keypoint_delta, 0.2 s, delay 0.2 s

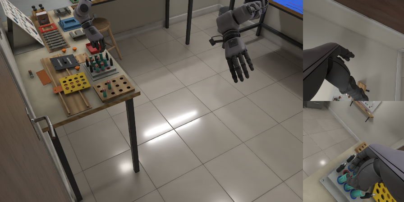R -321 880 1381, 1 100 -1, 71 -1 -70, 20, tips 14 30 124, 22 65 125, 5 64 125, -11 40 65, -27 37 59. L 318 652 827, 39 78 -49, 33 39 86, 96, tips 15 12 123, 26 -105 124, 5 -106 125, -16 -106 122, -40 -102 103. Base. Camera 1778, -1 69 73, 100 2 0

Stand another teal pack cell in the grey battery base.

R517479443498499502504499496t501499500i500499500m500500500r500500500l500500500 L500500500 B500500500
